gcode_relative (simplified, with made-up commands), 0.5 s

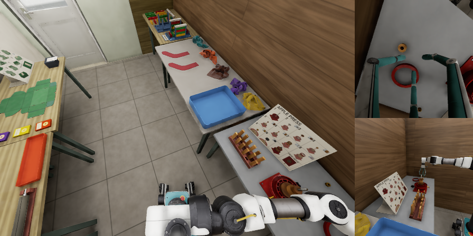R -184 -874 110, 0 1 -100, 94 34 0, 55, tips 0 -34 199, 29 17 200, -29 17 199. Base. Camera 111 -16 1050, 52 -1 -85, -3 -100 -1

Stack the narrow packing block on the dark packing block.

G91 G1 X-37.0 Y-13.6 Z-29.6 A0.2 B-0.1 C-3.1 S55.2
